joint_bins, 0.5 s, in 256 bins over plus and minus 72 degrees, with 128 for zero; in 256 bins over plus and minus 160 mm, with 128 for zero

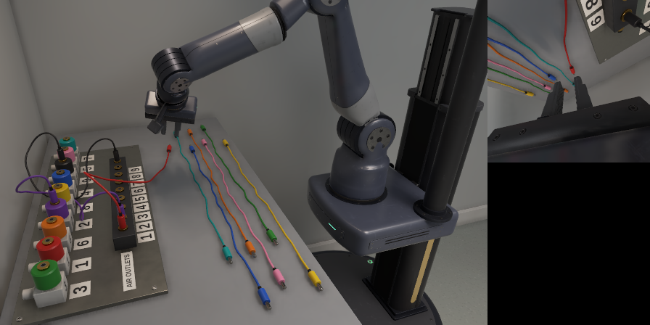R joints 1 31 79 -38 73 -63, 528 -139 113, 1 -59 -81, 96 -22 17, 21. Torso joints 354. Base. Camera 625 751 498, -27 -84 -48, -95 31 0

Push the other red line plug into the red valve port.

135 142 138 97 115 125 48 128 128 128 128
